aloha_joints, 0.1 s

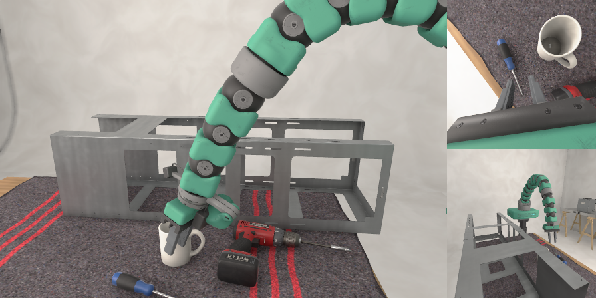R joints 5 19 -1 22 -8 5 -152, 698 -64 846, 35 -7 -93, -39 -92 -8, 30. Torso joints 374. Camera 520 536 1257, 12 -95 -30, -99 -12 0
[0.086, 0.327, -0.010, 0.385, -0.146, 0.088, -2.656, 0.28, 0.374]

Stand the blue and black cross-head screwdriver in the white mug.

[0.130, 0.323, -0.118, 0.418, -0.117, 0.017, -2.552, 0.28, 0.374]
